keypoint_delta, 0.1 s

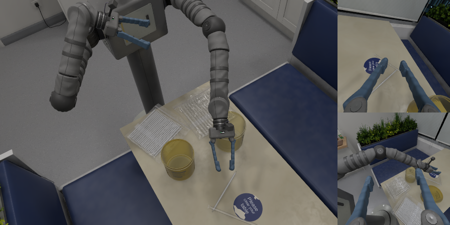R -187 772 911, 87 50 2, 6 -6 -100, 124. L 82 1132 493, 2 48 -88, -99 -10 -8, 36. Camera 2092, -11 82 56, 99 13 0

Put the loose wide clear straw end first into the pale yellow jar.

L484485510501519511501518512
